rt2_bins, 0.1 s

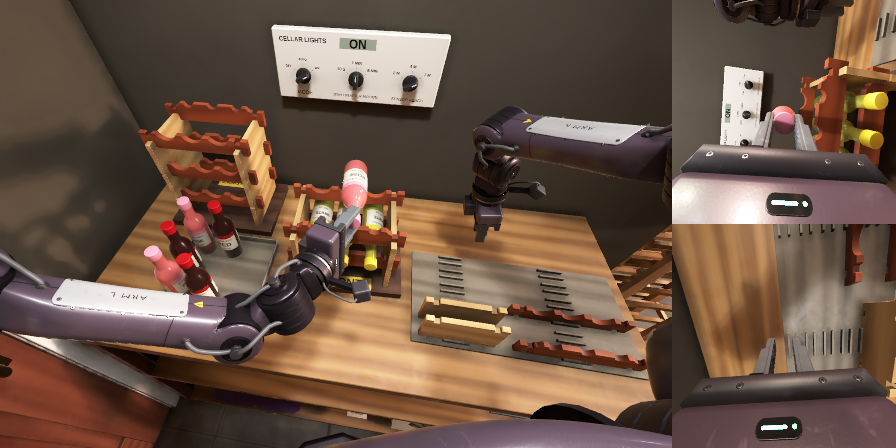R 518 -458 126, -7 -17 -98, -93 38 0, 23. L 492 -126 286, 75 -65 -14, -15 4 -99, 27. Base. Head -12 50. Camera 133 -19 724, 62 -13 -77, -21 -98 0

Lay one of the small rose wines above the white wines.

0 128 128 128 128 128 128 201 126 118 120 126 121 127 255 128 128 128 128 128
